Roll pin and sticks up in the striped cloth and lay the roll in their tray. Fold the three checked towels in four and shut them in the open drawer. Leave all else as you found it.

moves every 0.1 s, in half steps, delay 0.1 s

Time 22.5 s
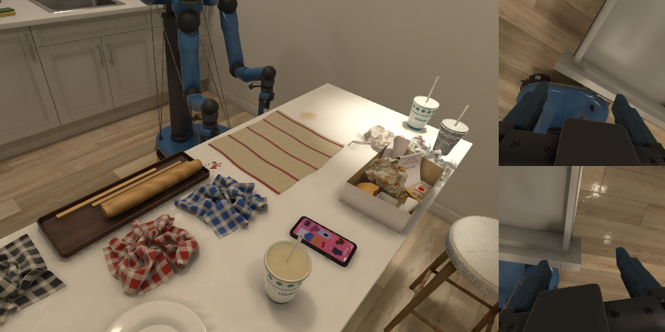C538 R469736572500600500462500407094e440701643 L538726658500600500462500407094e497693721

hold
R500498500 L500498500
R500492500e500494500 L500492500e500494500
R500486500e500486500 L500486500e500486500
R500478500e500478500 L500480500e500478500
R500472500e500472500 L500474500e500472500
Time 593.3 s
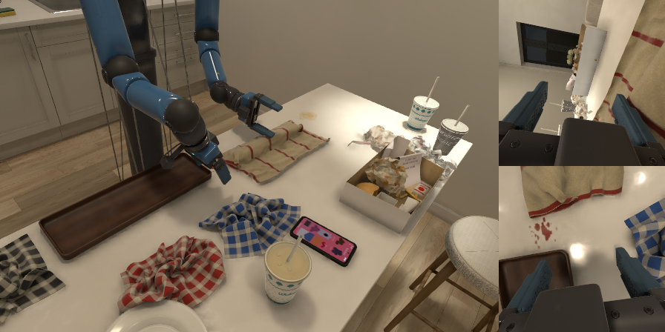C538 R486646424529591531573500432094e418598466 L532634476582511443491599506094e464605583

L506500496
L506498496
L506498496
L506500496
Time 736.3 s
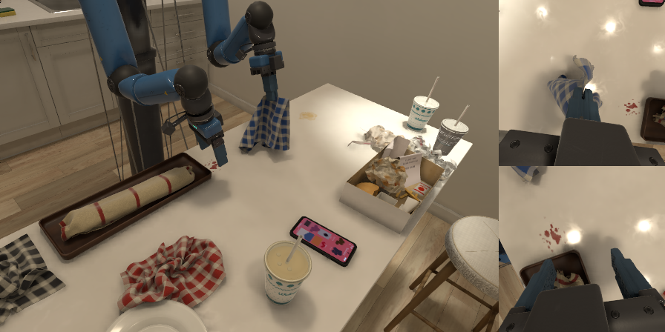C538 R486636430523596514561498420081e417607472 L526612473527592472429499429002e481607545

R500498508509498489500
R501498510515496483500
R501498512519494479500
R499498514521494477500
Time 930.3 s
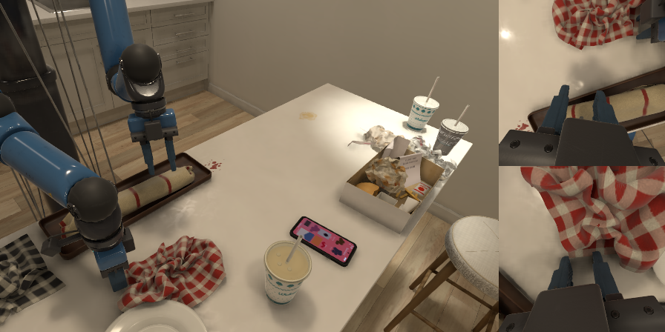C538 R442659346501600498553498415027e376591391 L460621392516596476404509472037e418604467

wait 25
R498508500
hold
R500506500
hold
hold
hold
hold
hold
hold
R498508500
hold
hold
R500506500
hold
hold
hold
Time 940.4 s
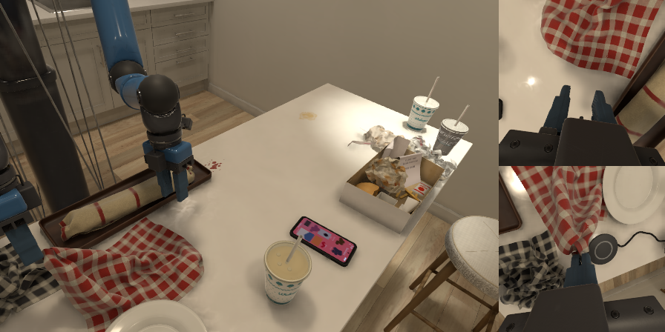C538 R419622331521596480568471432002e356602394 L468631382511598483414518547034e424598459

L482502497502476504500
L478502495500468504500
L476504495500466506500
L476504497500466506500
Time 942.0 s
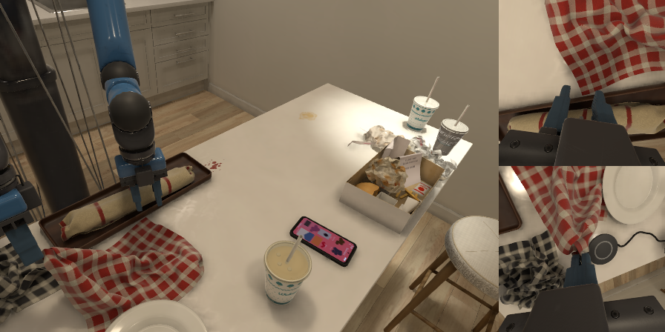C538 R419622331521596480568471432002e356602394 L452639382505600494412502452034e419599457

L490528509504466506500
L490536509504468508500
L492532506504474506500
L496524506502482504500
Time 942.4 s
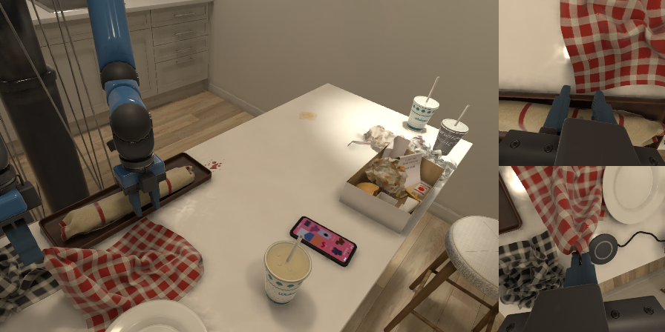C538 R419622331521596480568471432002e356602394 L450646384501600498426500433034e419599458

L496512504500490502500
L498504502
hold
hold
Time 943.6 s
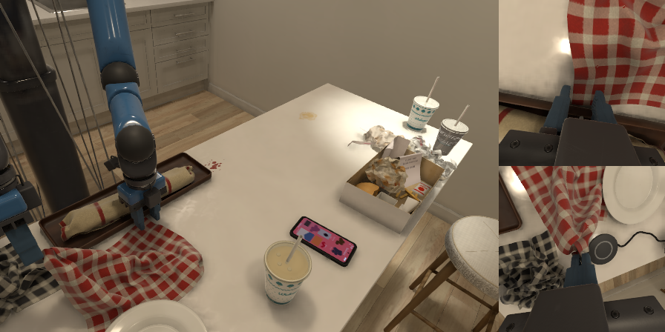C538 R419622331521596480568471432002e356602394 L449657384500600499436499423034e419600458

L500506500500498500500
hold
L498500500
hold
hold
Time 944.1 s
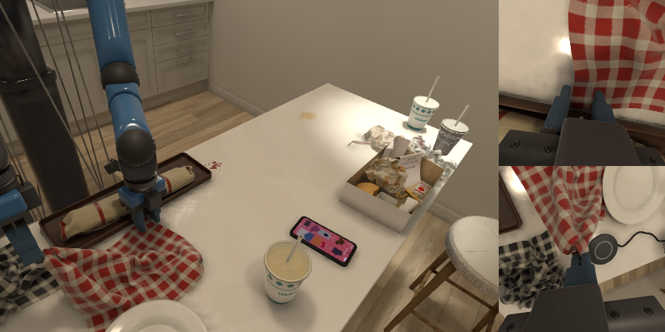C538 R419622331521596480568471432002e356602394 L449659384500600500437499422034e419600458

L500502500
L500504500
L500504500
L500504500
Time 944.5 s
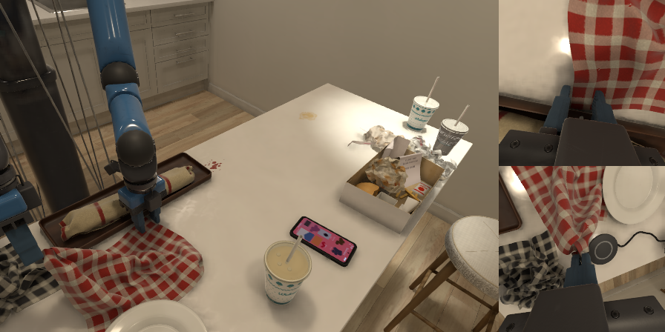C538 R419622331521596480568471432002e356602394 L449659384500600500437500422034e419600458

L500504502
L500504502500500500495
hold
hold
L500504500500500500505
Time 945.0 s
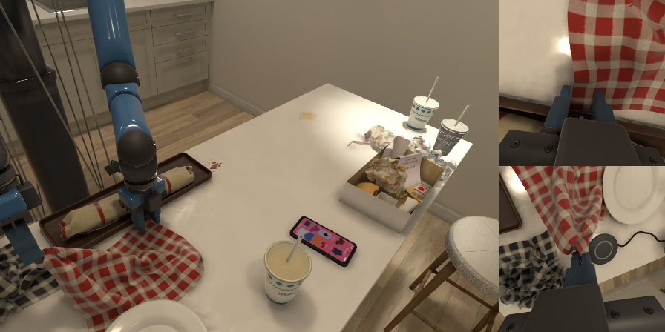C538 R419622331521596480568471432002e356602394 L449659384500600499437499422034e419600458

hold
hold
L500506502500500498495
L500504502
L500504502502500500500
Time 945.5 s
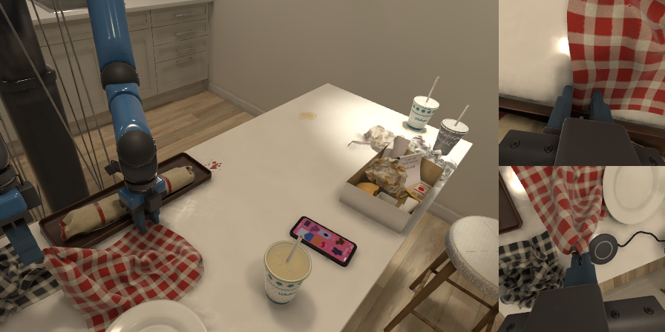C538 R419622331521596480568471432002e356602394 L449659384500600499437499422029e419600459

hold
L502504502500500500497
hold
L500504502500500500495
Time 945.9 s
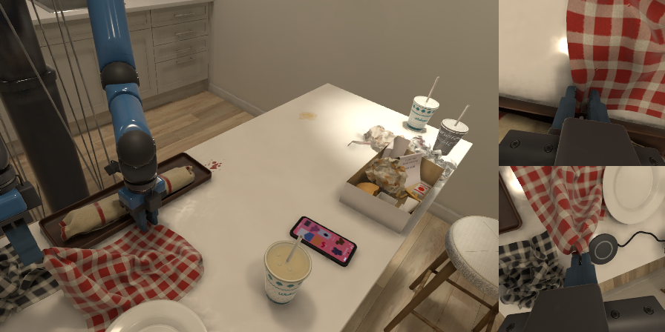C538 R419622331521596480568471432002e356602394 L449659384499600499437499422021e419600458

L500506502
L500506502502500498495
hold
L500504502502500500497
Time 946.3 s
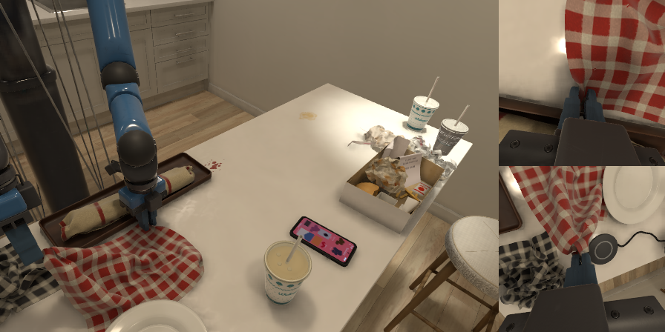C538 R419622331521596480568471432002e356602394 L449659384500600499437499422011e419600458

hold
L502506502500500500497
hold
hold
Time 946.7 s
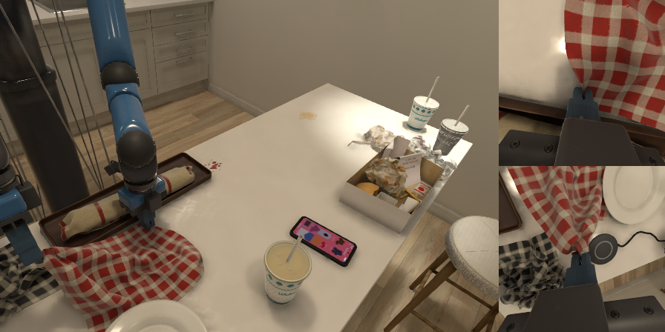C538 R419622331521596480568471432002e356602394 L449659384499600499437499422003e419600458

L500504502
hold
L500506502
hold
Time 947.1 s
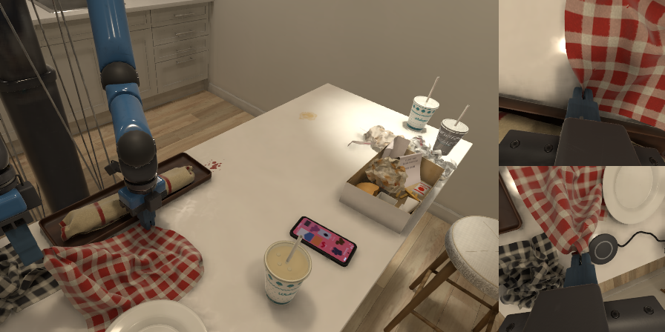C538 R419622331521596480568471432002e356602394 L449659384499600499437499422003e419600458

hold
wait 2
L502492500500500498500
R502498500 L506476498498500496500
R502494500 L510458495496502496500
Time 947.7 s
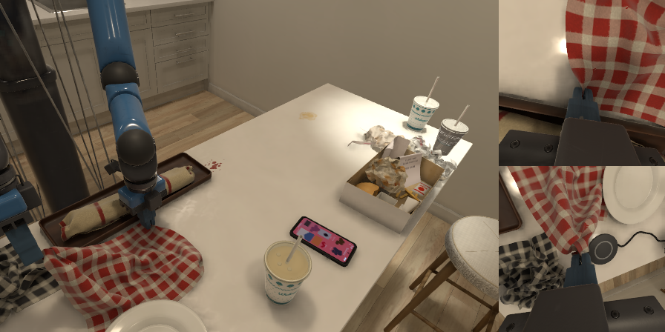C538 R419622331521596480568471432002e356602394 L450658384500600499437499422003e419600458

R502492502 L512446497496504494500
R502490504498500498500 L514442497494504492500
R504490502 L516444497492504492500
R504488502498500498500 L520444501490502493500
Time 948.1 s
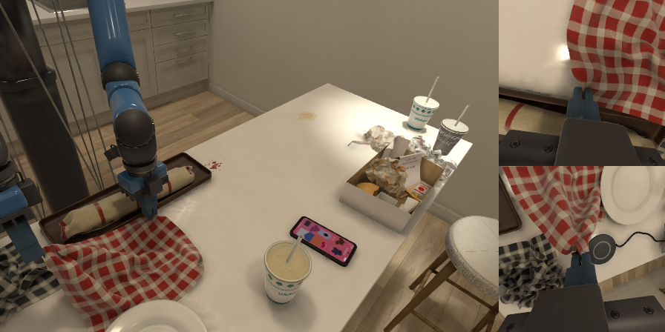C538 R420620332522595479567470432002e357602393 L453645383506600493435498424003e419600460

R504486502496500496500 L524444505490504493500
R504484502496500496500 L529446508490504493500
R506484504498500496500 L533446512490504493500
R506482504498500496500 L533448514490504493500
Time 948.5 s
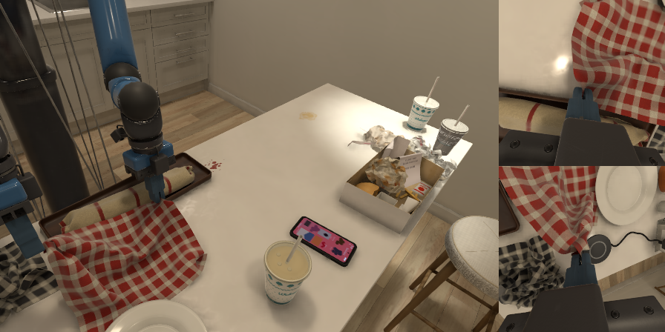C538 R421617332524594477566466433002e357602394 L459633385511598484432496426003e420601462

R506480504496500496500 L533450514492504492500
R506480506496500496500 L535452516491504490500
R508480506498500496500 L535452516489504491500
R510480507496498494500 L535454516489504491500
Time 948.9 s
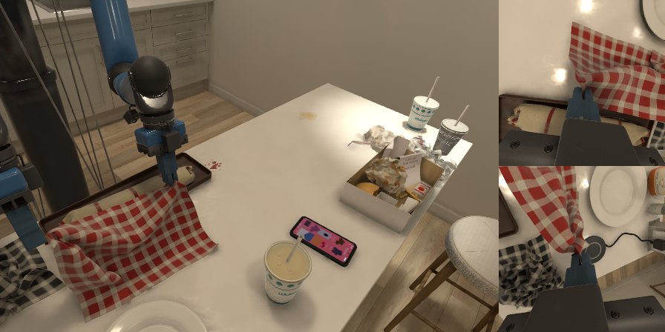C538 R422613333527593475565463434002e358602394 L467622388517596476430495429003e422602464

R515478511496498494500 L537456518491504490500
R519476517496498492500 L537458520493504490500
R525472523494498492500 L539460522493502490500
R532472528494498492500 L541460524491502488500
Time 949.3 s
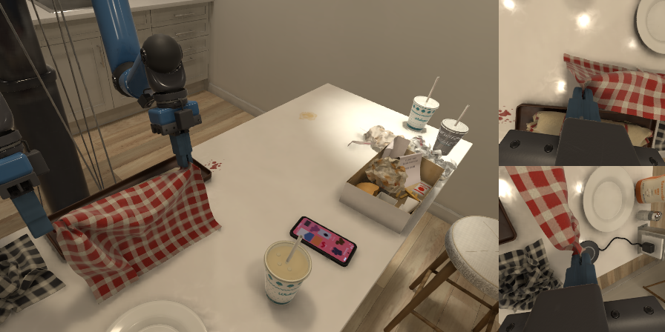C538 R427608336532590471564457437002e359602396 L475613393523593470428496431003e425602466

R536470532494498492500 L543460526491504488500
R536470534496496492500 L543462526493504488500
R538468536495496490500 L544464528493504490500
R540470536495498490500 L544464530491502490500
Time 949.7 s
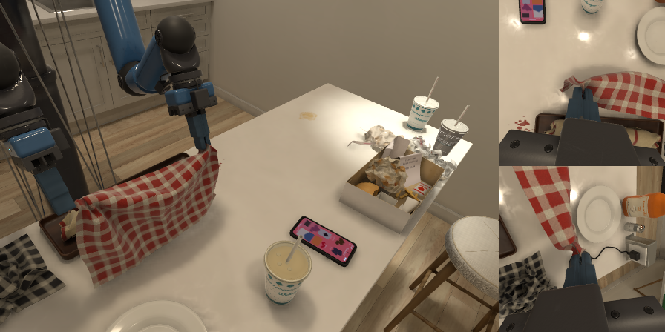C538 R435601344539587469563450440002e362601398 L485604398529589464425498434003e428602468

R538472536494498492500 L544466530491502488500
R536472534494496492500 L542468532493504488500
R536472534496496492500 L540468532493504490500
R536476532498498492500 L540470532494502492500
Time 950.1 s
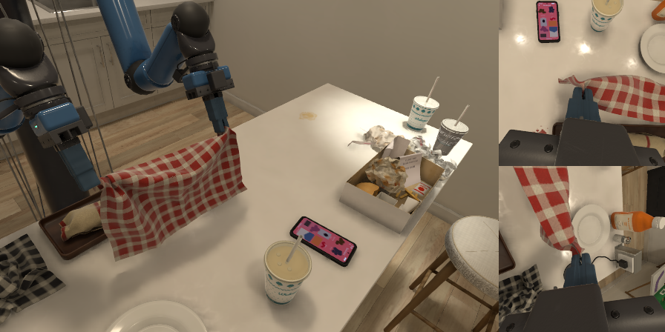C538 R443595352544583466561444443002e366600401 L494597405535584458424500435003e432602471

R536478530498498492500 L542472534494500492500
R534478530498498492500 L542474536494500492500
R534480530498498494500 L540476538494500494500
R527484525498498494500 L532482532496500496500
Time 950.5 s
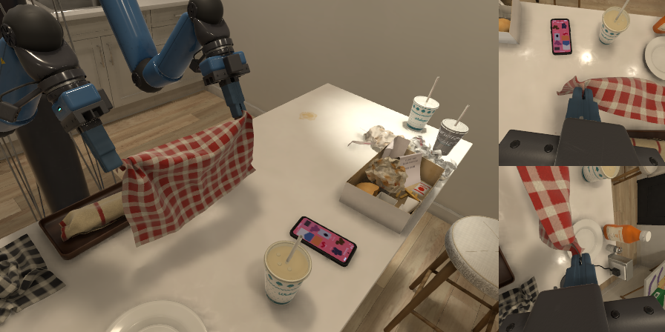C538 R451590358549580465559440445002e370599403 L503591413539580454423500436003e436601474

R519488519498498496500 L521488523498498496500
R509494510 L511494511
L502498502
hold
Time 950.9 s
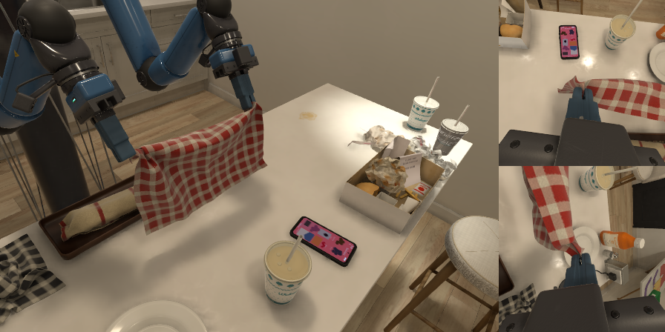C538 R454589361551579465558439446002e371598404 L506590416541579453424501435003e437601476

hold
hold
R500498502
hold
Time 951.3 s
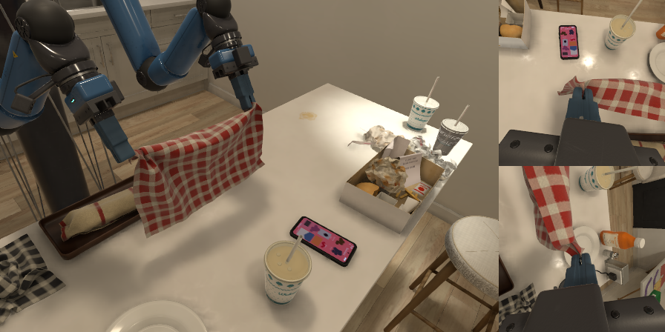C538 R453589361551579465558439446002e371598404 L506590416541579454424501435003e437601476

hold
hold
hold
L500498500
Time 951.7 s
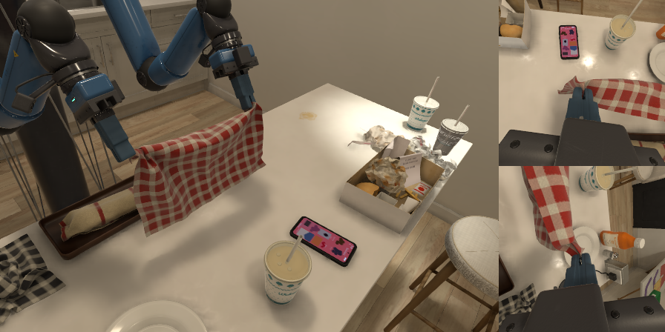C538 R453589361551579465558439446002e371598404 L506590416541579454424501435003e437601476

hold
hold
hold
hold
hold
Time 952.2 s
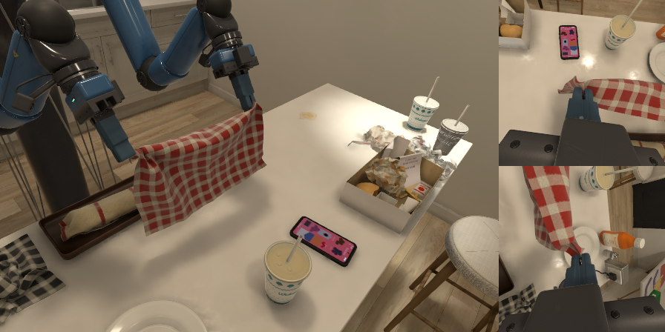C538 R454589361551579465558439446002e371598404 L506590416541579454424501435003e437601475

hold
hold
hold
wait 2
B500502500
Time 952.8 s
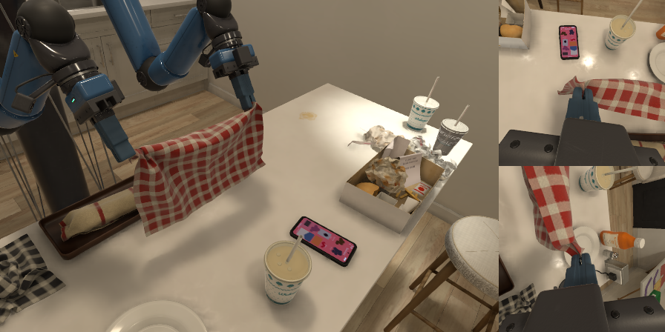C538 R454589361551579465558439446002e371598404 L506590416541579454424501435003e437601475

B500508500
B500516500
B500524501
L506502508498502500500 B501531501
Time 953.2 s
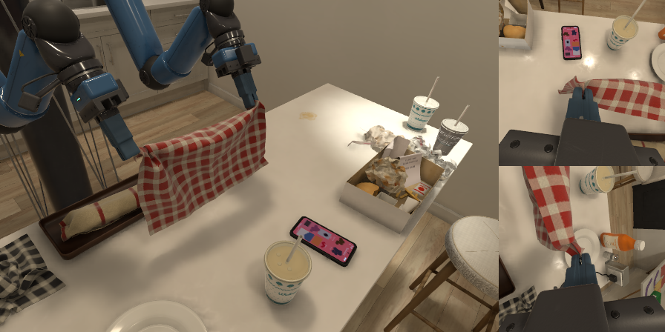C538 R457589364551579465558439446002e376598409 L510589420541579454424501435003e442601480

B501537501
B500543501
B500548501
B501552501
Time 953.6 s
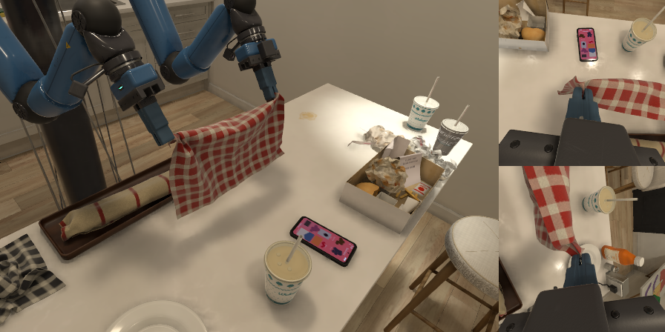C538 R471589379551579465558439446002e389598422 L524590434541578453424501435003e455601494

B501554501
B501557501
B501558501
B501559501
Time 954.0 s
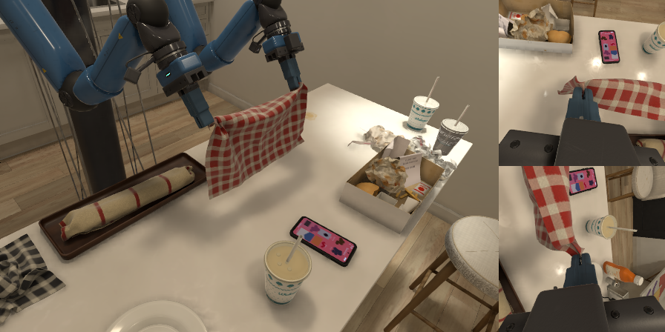C538 R489589397551579465558439447002e407598440 L542590453541578453424501435003e472601512

B500558501
B500555501
B501551501
B501548501
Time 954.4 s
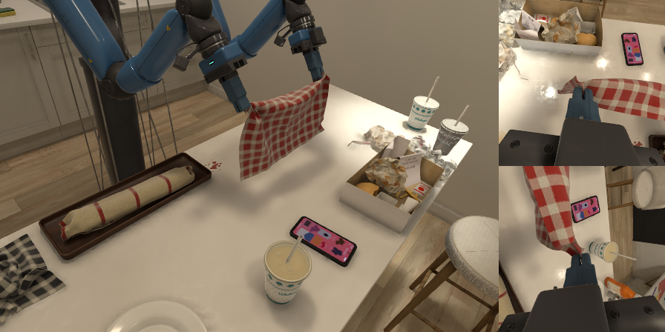C538 R507589416551579465559439447002e424598458 L559590472541578453424501435003e489601530

B500543501
B500537501
B501531501
B501524500
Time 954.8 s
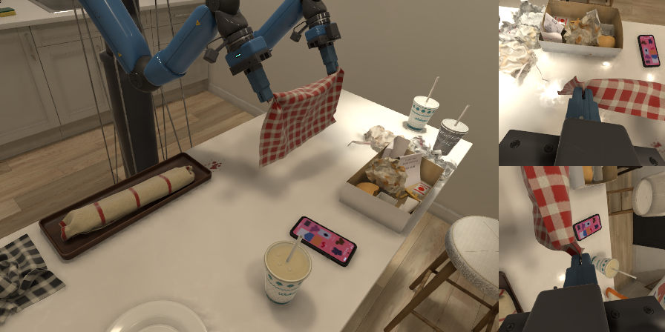C538 R519589428551579465559439447002e436598470 L571590484541578453424501435003e501601543

B500517500
B500509500
R494500496500500498500
hold
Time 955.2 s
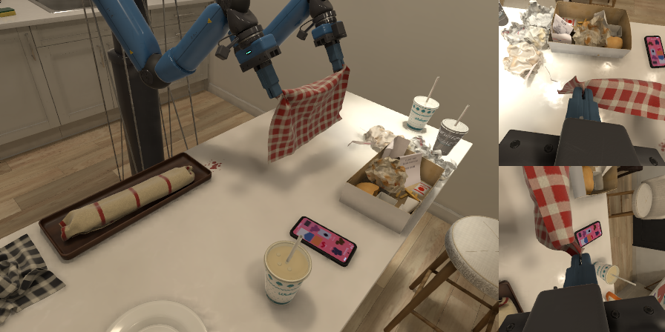C538 R522589432551579465559439447002e439598474 L575590488541578453424500435003e504601546

hold
hold
hold
hold
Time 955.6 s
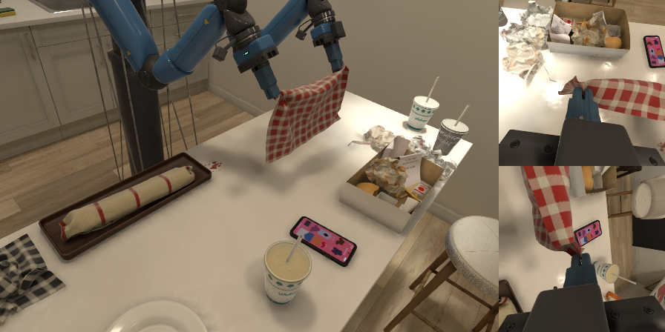C538 R522589431552578465558438447002e439599474 L574590487541578453424501435003e504601546

hold
hold
hold
hold
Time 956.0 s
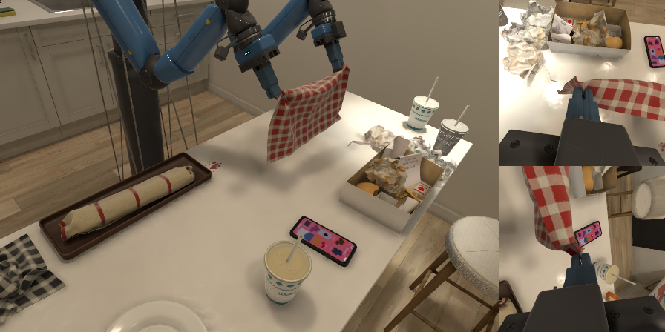C538 R522589431551578465558438447002e439599474 L574590487541578453424501435003e504601546

hold
hold
R492500508 L492500508
R483502517498502502500 L485502517500498500500
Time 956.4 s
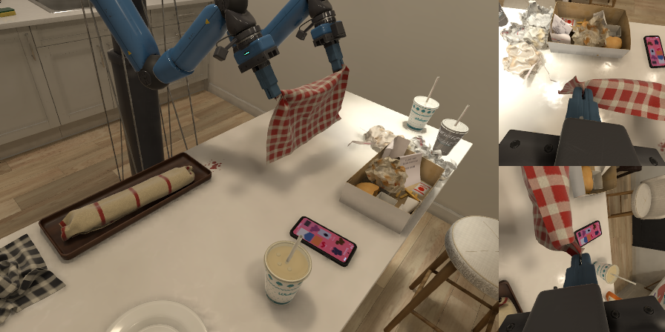C538 R522589431551578465558438447002e439599474 L574590487541578453424501435003e504601546

R471504524498504504500 L475504525502496500500
R464506530498504504500 L468504530502496500500
R464510532496504504500 L464508532502496500500
R464512530496504504500 L466510534502496500500
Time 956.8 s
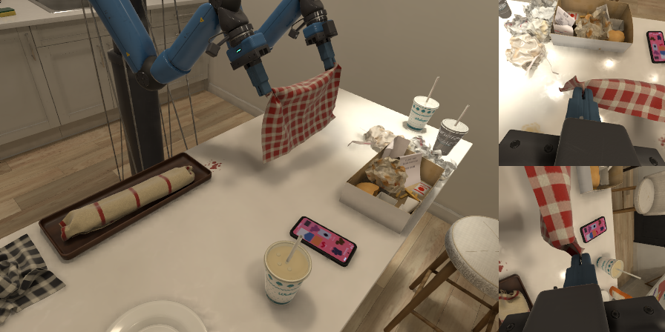C538 R514591438548579462559439447002e434602478 L567591494543579456426502432003e498605550

R466514530498504504500 L468512532502496500500
R466516530498504504500 L470514532504496500500
R464518532500502506500 L468516534504498502500
R462520532502500506500 L464520534504500504500
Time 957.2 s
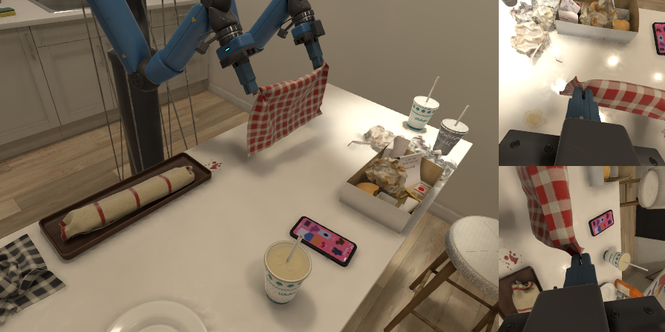C538 R506594444544580460559440446002e428606483 L560594501544580458428503430003e491608555

R462522534504500506500 L462522536504500506500
R462524534504500506500 L464524536504500506500
R469526526504500506500 L473526527506500506500
R483528515504500506500 L483528517506500506500
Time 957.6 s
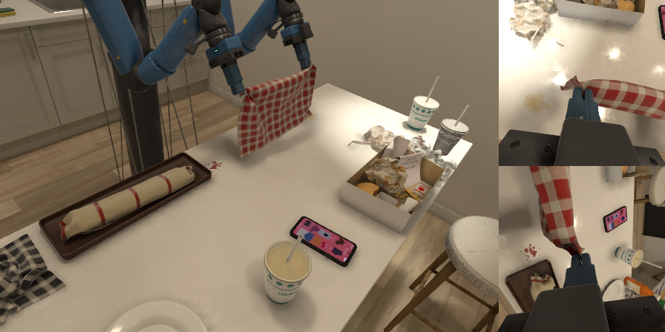C538 R498599451541583462562444444002e421609486 L552600508540583461428502431003e484611560

R496530502506500508500 L496530502506500508500
R508530492509500510500 L508532492509500510500
R515530485511500509500 L517530485511500509500
R521530481509500510500 L521530481509500510500
